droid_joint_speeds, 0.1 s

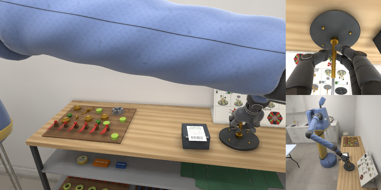R joints 58 72 -81 77 -32 2 -12, 841 -723 80, 55 14 -82, -25 97 0, 4, tips 0 -14 176, 15 13 178, -15 12 177. Torso joints 902. Base. Camera -93 -703 638, 80 43 -41, 45 -89 -5

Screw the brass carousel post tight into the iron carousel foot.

[-0.13, -0.05, 0.18, 0.38, -0.12, -1.22, 1.38, 1.00, 0.000, 0.000, 0.000, 0.000, 0.000, 0.000, 0.000, 0.000, 0.000, 0.000, 0.000, 0.000, 0.00]
